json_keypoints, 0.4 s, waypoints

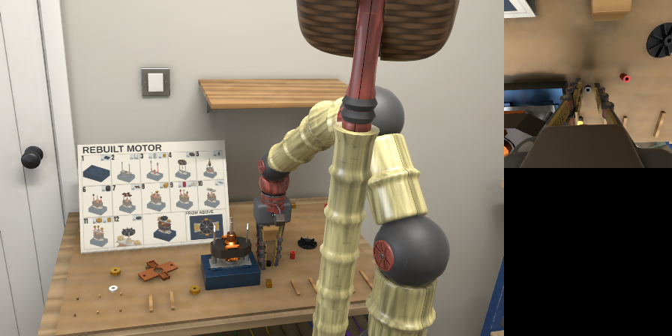R 534 -18 29, 0 0 -100, -21 -98 0, 25. Base. Camera -439 520 766, 83 -40 -39, -42 -91 5
{"arm": {"points": [533.9, -18.3, 149.4, 538.6, 3.4, 29.3, 529.4, -40.4, 29.4]}, "base": [0.0, 0.0, 0.000]}

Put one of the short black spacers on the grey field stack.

{"arm": {"points": [534.2, -18.6, 148.8, 537.1, -5.3, 28.8, 531.4, -32.4, 28.8]}, "base": [-0.1, 0.0, 0.000]}
